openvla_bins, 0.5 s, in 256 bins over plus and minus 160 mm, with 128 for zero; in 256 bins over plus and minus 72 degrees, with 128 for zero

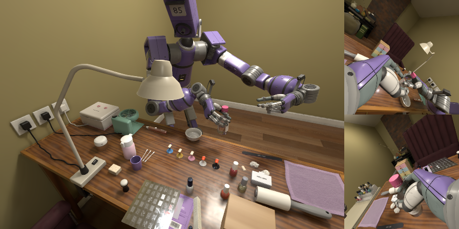R 250 26 718, 80 58 -17, -50 47 -73, 23, tips 16 27 123, 24 62 124, 6 68 124, -10 43 57. L 393 -53 707, -91 0 42, 36 -51 78, 22, tips 15 -21 124, 15 -72 125, 6 -43 75, -10 -40 66. Camera 590, -2 -85 -53

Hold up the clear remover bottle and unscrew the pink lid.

197 111 152 128 86 101 22 128 128 128 128 128 128 128 128 128 128 128 128 128 128 128 128 128 128 59 128 128 128 128 128 128 128 128 128 128 128 128
